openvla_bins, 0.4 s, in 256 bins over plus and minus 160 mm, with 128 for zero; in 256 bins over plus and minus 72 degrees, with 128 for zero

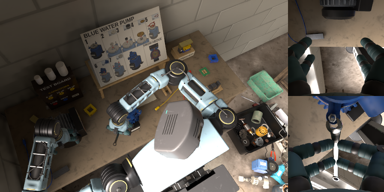R -116 164 1077, -4 45 89, 96 27 -9, 4, tips 19 -10 109, 19 10 106, -19 8 107, -19 -9 109. L -352 211 984, -4 45 89, 88 -41 24, 86, tips 19 51 131, 19 -51 131, -19 -51 131, -19 51 132. Base. Camera 2009, 4 -45 -89

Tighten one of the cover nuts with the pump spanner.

123 124 130 128 134 140 0 128 128 128 128 128 128 128 128 128 128 128 128 128 128 128 128 128 128 198 128 128 128 128 128 128 128 128 128 128 128 128 128 128 128
